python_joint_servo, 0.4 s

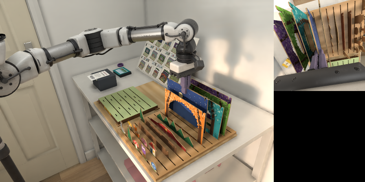R joints -24 89 83 80 -89 -96 34, 815 -166 181, 0 -1 -100, -100 -1 0, 2. Torso joints 682. Base. Camera 344 -685 591, 39 77 -50, 86 -50 -9
arm.servo_j([-0.414, 1.562, 1.448, 1.389, -1.545, -1.677, 0.589])
arm.gripper.move(0.002)
torso.move(0.682)
base.move(0.000, 0.000, 0.000)

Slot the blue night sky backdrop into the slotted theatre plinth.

arm.servo_j([-0.621, 1.554, 1.410, 1.483, -1.556, -1.710, 0.702])
arm.gripper.move(0.000)
torso.move(0.687)
